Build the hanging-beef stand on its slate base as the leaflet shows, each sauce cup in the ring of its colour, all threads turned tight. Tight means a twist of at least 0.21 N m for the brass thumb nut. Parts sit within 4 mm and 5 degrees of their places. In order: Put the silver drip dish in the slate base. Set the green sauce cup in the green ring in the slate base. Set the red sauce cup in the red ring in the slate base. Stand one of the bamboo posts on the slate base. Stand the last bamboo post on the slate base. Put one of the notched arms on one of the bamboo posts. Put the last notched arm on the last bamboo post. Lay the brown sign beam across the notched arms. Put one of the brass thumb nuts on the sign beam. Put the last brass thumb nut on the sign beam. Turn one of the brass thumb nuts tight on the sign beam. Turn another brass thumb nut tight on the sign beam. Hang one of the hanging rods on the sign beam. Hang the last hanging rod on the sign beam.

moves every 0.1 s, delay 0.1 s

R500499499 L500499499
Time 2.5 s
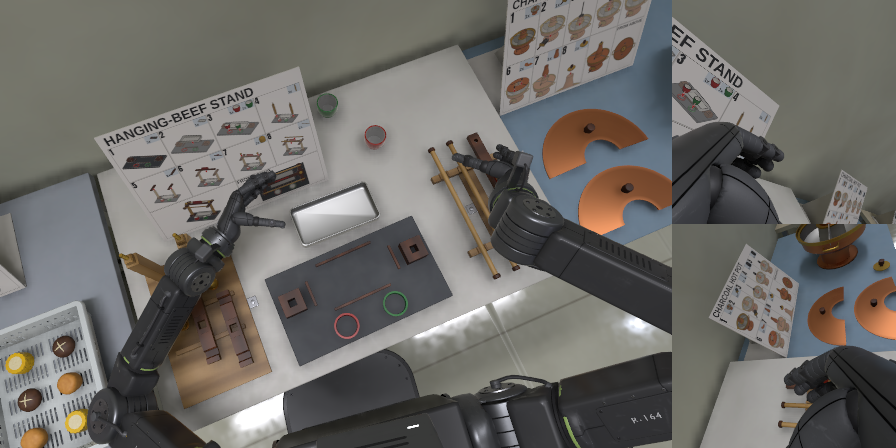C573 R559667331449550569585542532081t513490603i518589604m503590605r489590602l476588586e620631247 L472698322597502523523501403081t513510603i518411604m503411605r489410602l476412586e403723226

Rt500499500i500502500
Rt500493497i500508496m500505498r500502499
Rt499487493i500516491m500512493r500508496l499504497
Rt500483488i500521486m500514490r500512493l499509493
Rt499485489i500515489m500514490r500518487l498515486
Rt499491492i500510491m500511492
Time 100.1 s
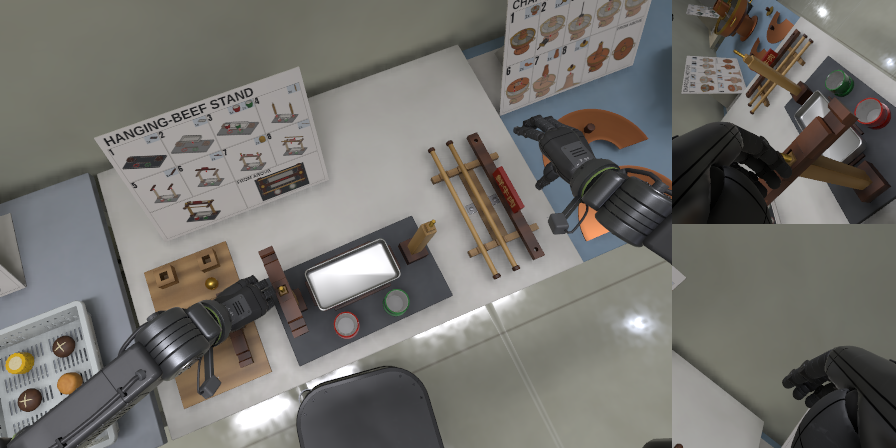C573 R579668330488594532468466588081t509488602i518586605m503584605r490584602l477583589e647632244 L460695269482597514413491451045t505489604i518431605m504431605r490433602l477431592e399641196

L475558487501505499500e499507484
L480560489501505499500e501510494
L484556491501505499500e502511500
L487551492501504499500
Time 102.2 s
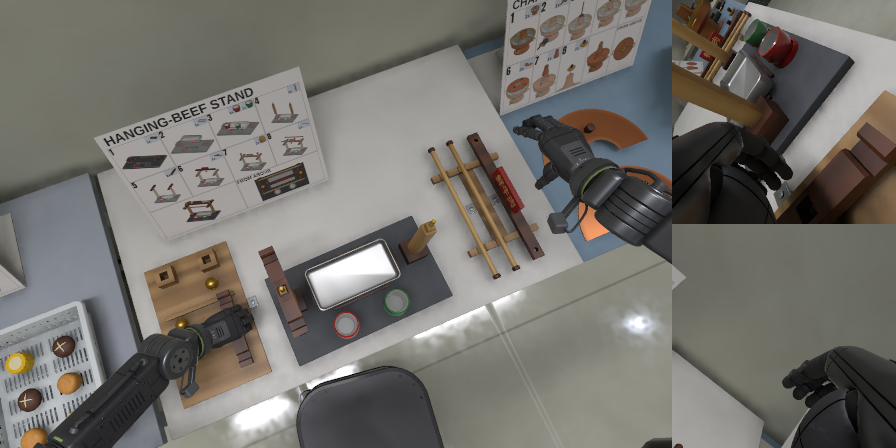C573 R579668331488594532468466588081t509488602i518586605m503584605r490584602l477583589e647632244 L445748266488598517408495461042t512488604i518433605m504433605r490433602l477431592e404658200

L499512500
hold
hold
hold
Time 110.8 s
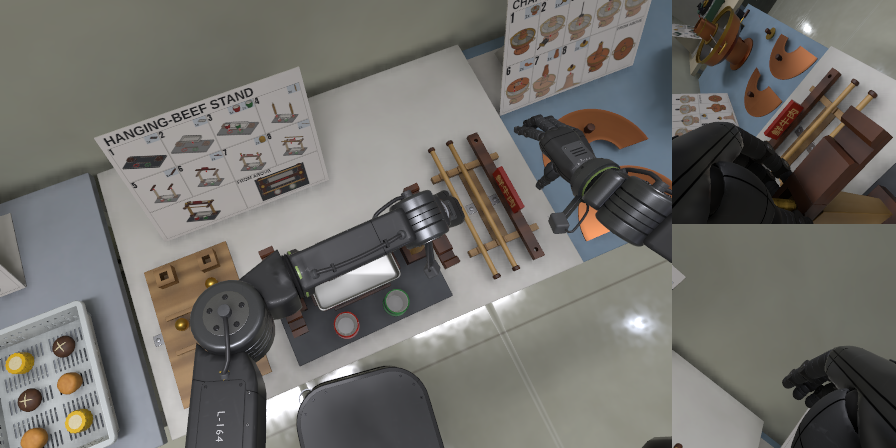C573 R580668331488594532468466588081t509488602i518586605m503584605r490584602l477583589e647632244 L546702311482598510410488459022t513477607i519442605m502443604r490433602l477431592e468649261

L499505498
hold
hold
hold
Lt496502499i500489500m500490500
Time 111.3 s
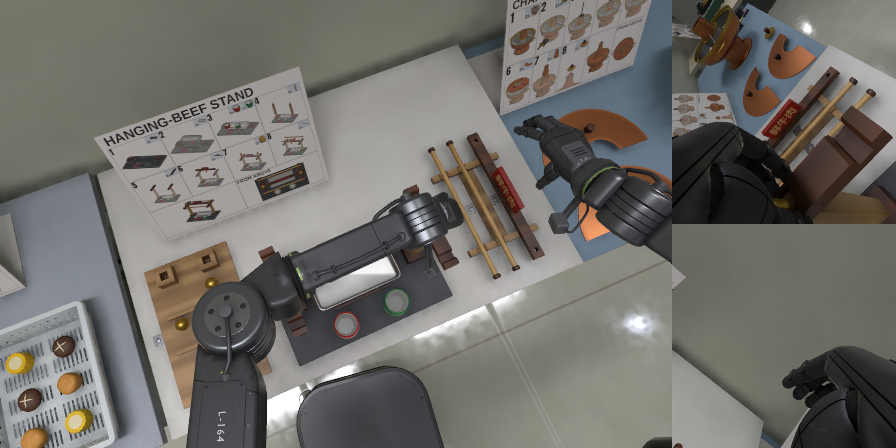C573 R580668330488594532468466588081t509488602i518586605m503584605r490584602l477583589e647631244 L546703311482598510410488459022t513477607i519442605m502443604r490433602l477431592e468650261

Lt495519498m500491499
Lt496521498i499489500m500492499
Lt497521497i500490499m500490499
L499499499t498508497i500497500m501494501
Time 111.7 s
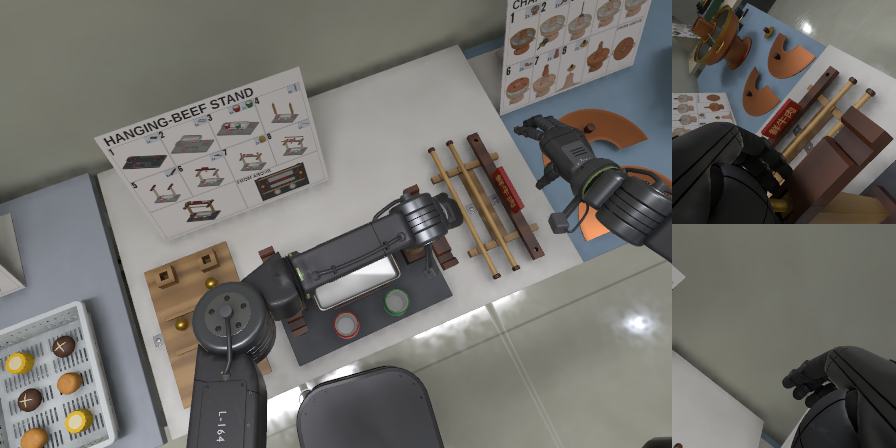C573 R580668331488594532468466588081t509488602i518586605m503584605r490584602l477583589e647632244 L546704311482598510410487459047t509493606i518432605m502434603r490433602l477431592e468650261

Lt499498499i500501500m501498502
Lt499493500
Lt500493500
Lt500495500
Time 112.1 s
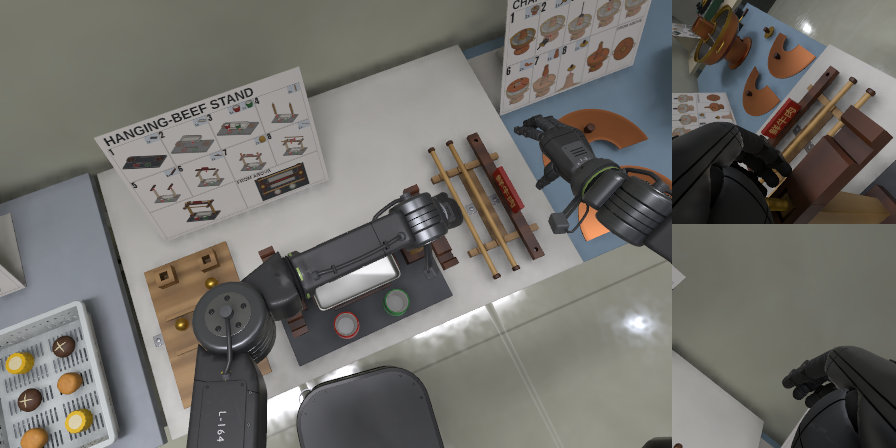C573 R580668331488594532468466588081t509488602i518586605m503584605r490584602l477583589e647632244 L546704311482598510410488459052t507495604i518430605m503430605r490433602l477431592e468650261

hold
hold
Lt500499500
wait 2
R501504500499504500500t504506502i500494500m500494500r500495500l500495502 L500492498
R503510502498508501500t504511502i500489500m500488500r500489500l500490503 L501483498
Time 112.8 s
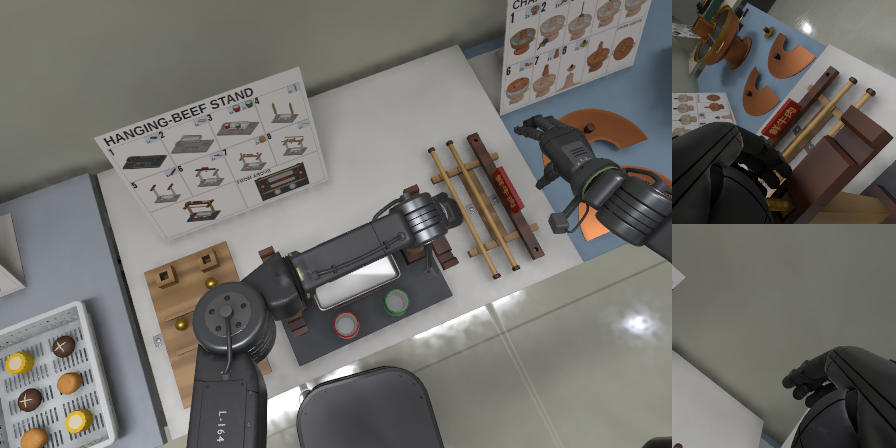C573 R580668331488594532468466589081t509488603i518586605m503584605r490583602l477583589e647632244 L546704311482598510410487459046t507490604i518431605m503431605r490433602l477431592e468650261

R505517504497512501500t503511502i500488500m500488500r500488500l500490503 L502472497e500483504
R507522505496516502500t501512500i500489499m500493500r500490500l500493501 L501464496
R509527506495519502500t500511500i500495500m500495500r500495500 L495458495500499499500
R511530507494522502500t500507500i500499500m500499500 L485457494501496499500
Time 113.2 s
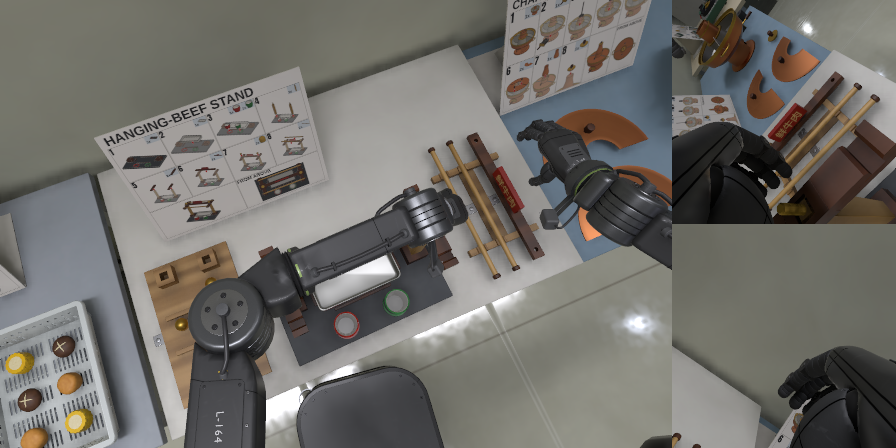C573 R582674332491595530482469593057t512502605i518571605m503572605r490570602l477572592e646633247 L546695310482598511410488459046t507489604i518431605m503431605r490433602l477431592e467644262

R511532508494524502500t500504500i500496500m500496500 L467465492502491497500
R511533508494524502500i500498500m500498500e489508520 L451476490504486496500
R511533508494525503500t500503500m500499500e487509521 L438485489504483495500
R511533508494524503500t501511499i500496500m500497500e486510521 L432489488505482494500
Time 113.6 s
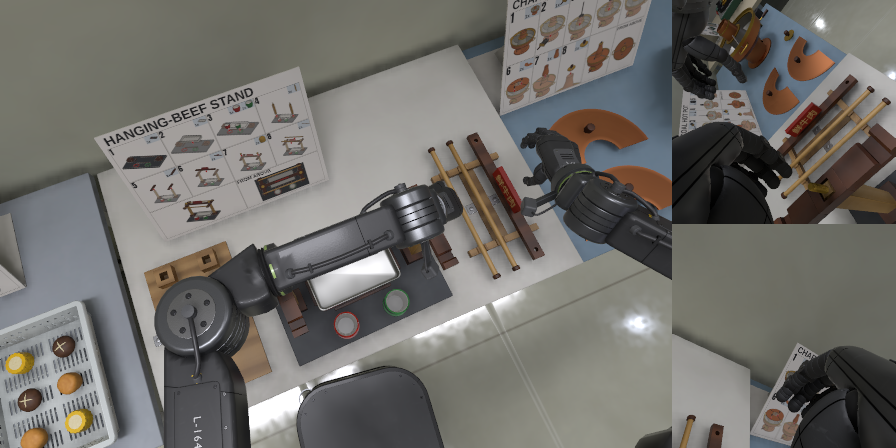C573 R586685335495597524507476597048t512508605i517568605m503569605r490569602l477571591e643636253 L536684308484598512414492449046t507489604i518431605m503431605r490433602l477431592e452641259

R512533508494524502500t500502500i500499500m500499500e485509522 L431490487505481494500
R513534508494524502500i500501500m500501500e484510522 L431491487504481494500
R513534508494525502500m500501500e482511523 L431491487504481494500
R513534508494525502500m500501500e481514522 L430491488504481494500
